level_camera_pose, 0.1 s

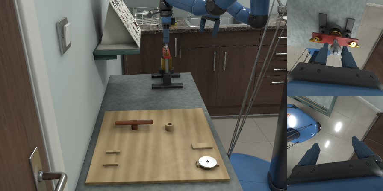R 374 377 1768, -15 99 2, -57 -11 81, 94. L 107 361 1551, 0 100 0, 6 0 100, 39. Base. Camera 1408, -2 40 91, 100 4 0
R594594692485599502443489581094 L527590638500600500506500600039 B500500500

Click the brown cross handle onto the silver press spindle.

R593594692 L527585638500600500505500600039
